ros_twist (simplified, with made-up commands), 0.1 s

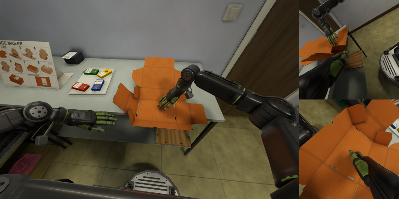R 494 -110 854, 0 -40 -92, 4 92 -40, 30, tips 56 104 74, 27 143 96, 4 154 102, -18 144 97, -40 124 84. L 299 291 865, 1 -4 -100, -42 91 -4, 29, tips 55 -104 74, 27 -143 97, 5 -153 102, -18 -145 97, -39 -120 89. Base. Head 6 49. Camera 98 9 1350, 66 7 -75, 10 -99 0

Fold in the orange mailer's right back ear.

right_twist: {linear: {x: 0.001, y: 0.006, z: 0.036}, angular: {x: 0.00, y: 0.00, z: 0.00}}
right_gripper: {position: 0.027}
right_thumb: {thumb_x: 0.000, thumb_y: 0.000, thumb_z: 0.000}
right_index: {index_x: 0.000, index_y: 0.000, index_z: 0.000}
right_middle: {middle_x: 0.000, middle_y: 0.000, middle_z: 0.000}
right_ring: {ring_x: 0.000, ring_y: 0.000, ring_z: 0.000}
right_little: {little_x: 0.000, little_y: 0.000, little_z: 0.000}
left_twist: {linear: {x: 0.045, y: 0.000, z: 0.134}, angular: {x: 0.00, y: 0.00, z: -0.49}}
left_gripper: {position: 0.029}
left_thumb: {thumb_x: 0.000, thumb_y: 0.000, thumb_z: 0.000}
left_index: {index_x: 0.000, index_y: 0.000, index_z: 0.000}
left_middle: {middle_x: 0.000, middle_y: 0.000, middle_z: 0.000}
left_ring: {ring_x: 0.000, ring_y: 0.000, ring_z: 0.000}
left_little: {little_x: 0.000, little_y: 0.000, little_z: 0.000}
cmd_vel: {linear: {x: 0.000, y: 0.000}, angular: {z: 0.00}}
head: {pan: 0.00, tilt: 0.00}
